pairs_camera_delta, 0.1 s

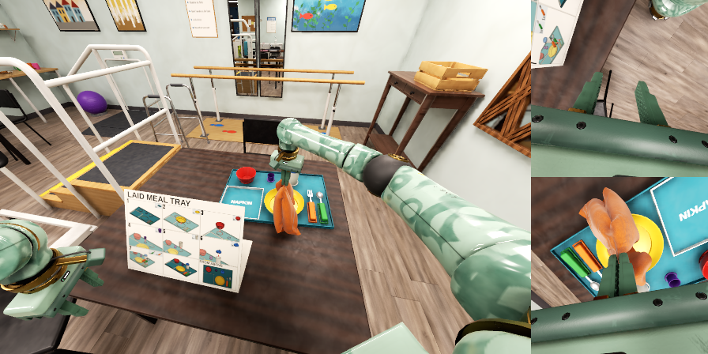R 77 19 688, 0 77 64, -92 -24 30, 2. L -399 268 398, 0 76 65, 10 64 -76, 46. Base. Head -18 40. Camera 678, 0 -77 -64

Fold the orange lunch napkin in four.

R: position x=+0 y=+0 z=+1 rotation rx=+0.0 ry=+0.0 rz=+0.0 grip=+2 | L: position x=+0 y=+0 z=+0 | base forward=+18 left=+7 turn_left=+2.0
